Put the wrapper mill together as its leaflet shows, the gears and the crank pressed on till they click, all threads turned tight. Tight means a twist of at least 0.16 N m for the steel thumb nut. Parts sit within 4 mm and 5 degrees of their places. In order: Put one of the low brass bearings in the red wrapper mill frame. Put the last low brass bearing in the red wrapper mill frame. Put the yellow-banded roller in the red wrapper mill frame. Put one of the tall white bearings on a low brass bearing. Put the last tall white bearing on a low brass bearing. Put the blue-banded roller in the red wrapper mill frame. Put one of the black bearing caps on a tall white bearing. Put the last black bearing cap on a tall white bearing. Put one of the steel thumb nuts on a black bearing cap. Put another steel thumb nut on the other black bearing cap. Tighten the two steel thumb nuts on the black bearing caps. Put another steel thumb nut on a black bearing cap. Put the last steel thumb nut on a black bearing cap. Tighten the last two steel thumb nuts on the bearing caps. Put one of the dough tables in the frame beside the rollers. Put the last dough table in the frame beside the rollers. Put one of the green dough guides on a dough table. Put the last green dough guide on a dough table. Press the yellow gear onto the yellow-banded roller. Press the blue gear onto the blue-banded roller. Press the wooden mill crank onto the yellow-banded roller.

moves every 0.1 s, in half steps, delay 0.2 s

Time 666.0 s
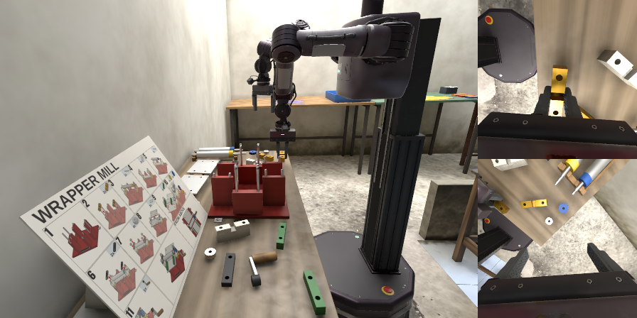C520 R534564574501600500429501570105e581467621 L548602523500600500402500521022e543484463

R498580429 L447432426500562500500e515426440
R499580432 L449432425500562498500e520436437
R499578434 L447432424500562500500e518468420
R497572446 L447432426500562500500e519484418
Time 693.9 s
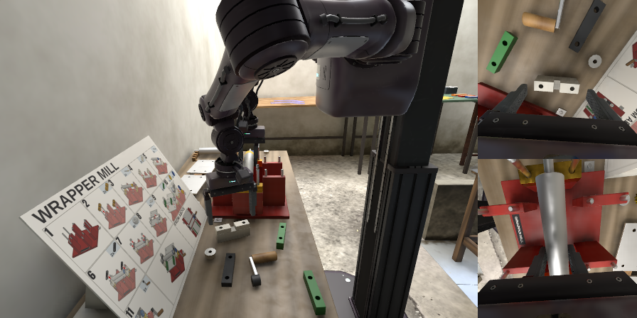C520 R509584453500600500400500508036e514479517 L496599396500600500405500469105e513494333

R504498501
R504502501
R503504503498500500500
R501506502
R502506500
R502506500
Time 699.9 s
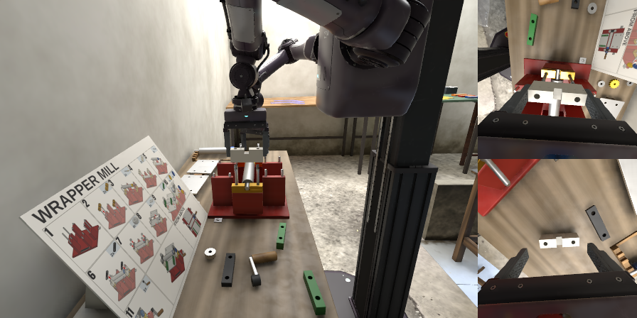C520 R518596518501600500422501563105e565492563 L507565423500600500400500507092e507467354

Re497506497
hold
hold
hold
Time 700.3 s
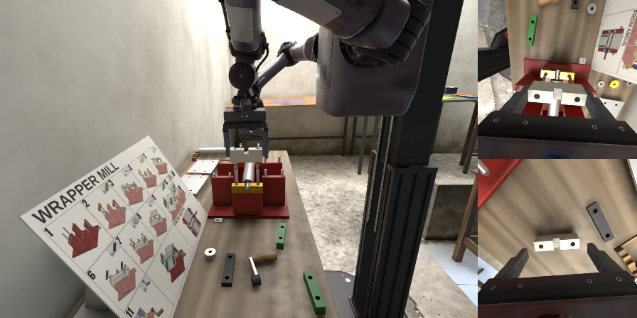C520 R519599518501600500422501562105e564493563 L507565423500600500400500507092e507467354

hold
R501498496 L501500496
R501498494 L501500494
hold
hold
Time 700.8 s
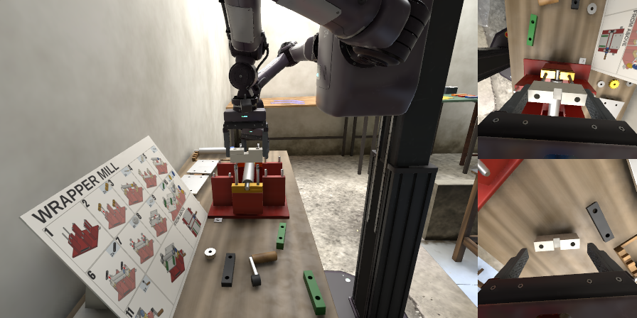C520 R518599518501600500422501562105e564493563 L507565422500600500400500507092e507467354

hold
L500500498
L501504496500502500500
L501508496
L500510498
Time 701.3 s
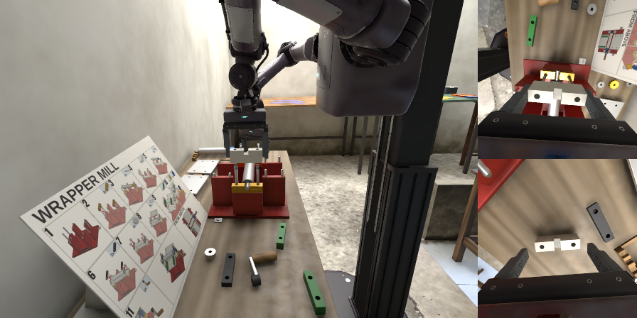C520 R519599518501600500422501562105e564493563 L507566422500600500400500508092e507467354

L502510499
L502510499
L502510499
L502510499
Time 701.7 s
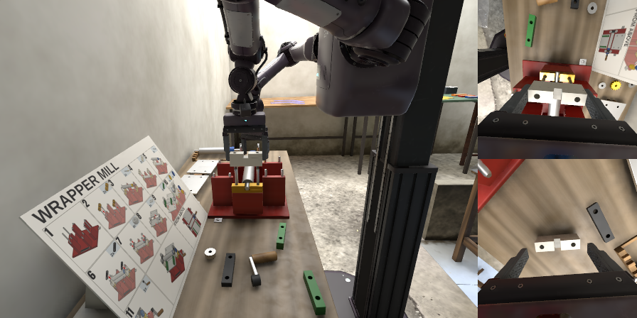C520 R519599518501600500422501562105e564493563 L507568422500600500400500508092e506469354

L502510499
L503510497
L503510497
L500510498
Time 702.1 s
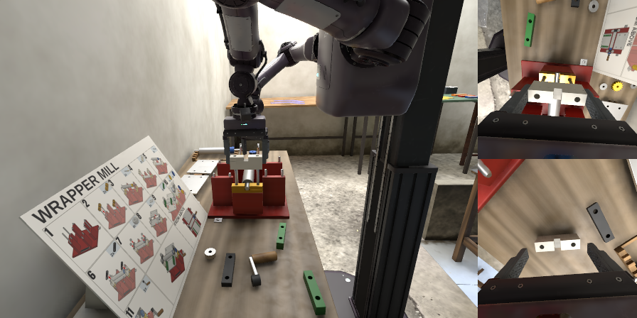C520 R519599518501600500422501562105e564493563 L507571422500600500400500508092e505470355

L500506498
hold
hold
L502518499
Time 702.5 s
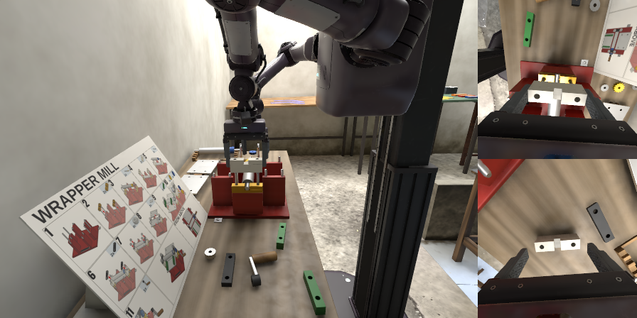C520 R518599518501600500422501562105e564493563 L507572422500600500400500508092e505471355

L502536499
L502542499e491522512
L502540499e492520508
L503528497e495516505
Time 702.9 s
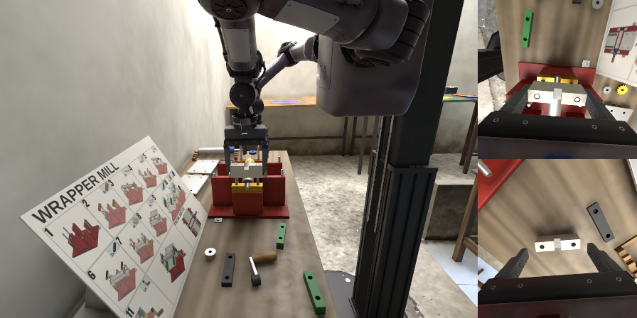C520 R519599518501600500422501562105e564493563 L507579422500600500400500508092e503475357

L502516499502500500513e498510501
hold
hold
hold
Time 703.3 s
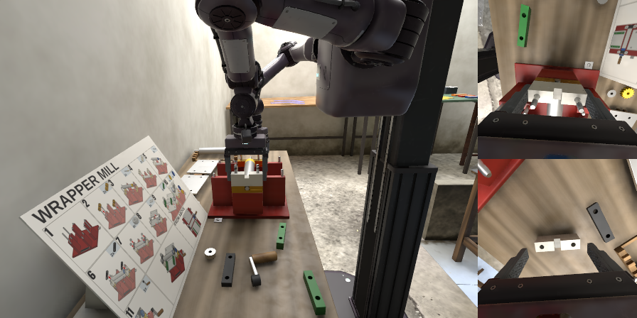C520 R519599518501600500422501562105e564494563 L507583422500600501400500508092e503477357

hold
hold
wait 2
R502514499500502502500
R502528500
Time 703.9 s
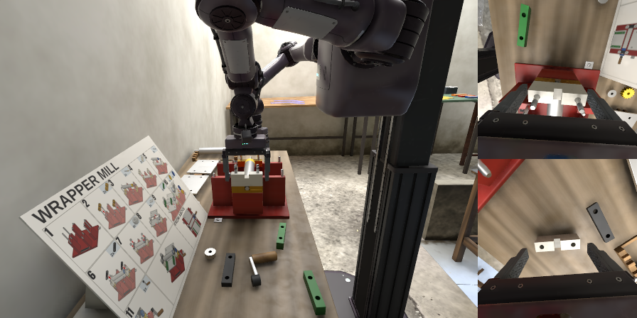C520 R519599518501600500422501562105e564494563 L507583422500600501400500508105e503477357

R504536501
R502538499
R502532499
R502520499
